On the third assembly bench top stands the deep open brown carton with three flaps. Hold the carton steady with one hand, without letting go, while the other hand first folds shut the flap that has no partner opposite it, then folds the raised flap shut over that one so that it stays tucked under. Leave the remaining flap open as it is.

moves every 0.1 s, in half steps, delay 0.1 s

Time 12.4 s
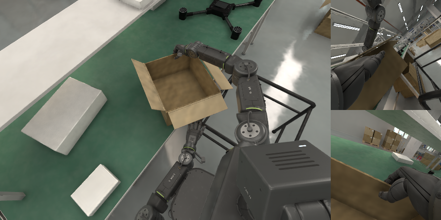C563 R502702449462592505469482593006t513528605i517547606m504547606r490548602l476548592e575650370 L530728334523575562481566427025t547413562i523379581m503371585r485378582l466395570e473698229

Rt500505500i500498500m500497500r500495500l501500500
Rt500503499i500496499m500498499r500494500l501498500
Rt501509497i500494498m500498498r500498499
Rt501515494i499492497m500497498r500497499
Rt502517493i499492496m500496498r501497498l500498499
Rm500497498
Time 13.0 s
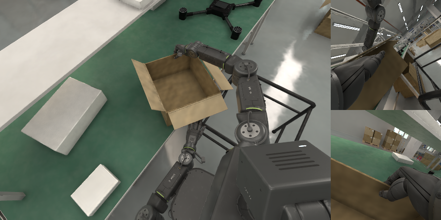C563 R502702449462592505469482593001t513530605i518543606m503544605r489544603l477546592e575650370 L530728333523575562481566427025t547413562i523379581m503371585r485378582l466395570e473698229

Ri500492497
Rt501515494
Rl501499500
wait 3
R501494494
hold
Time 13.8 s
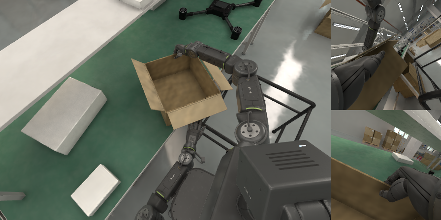C563 R502703449462592505469482593001t513530604i518543606m503544605r490544603l477546592e575650370 L530728333523575562481566427025t547413562i523379581m503371585r485378582l466395570e473698229

hold
hold
L504484492
L504468486
L506448482
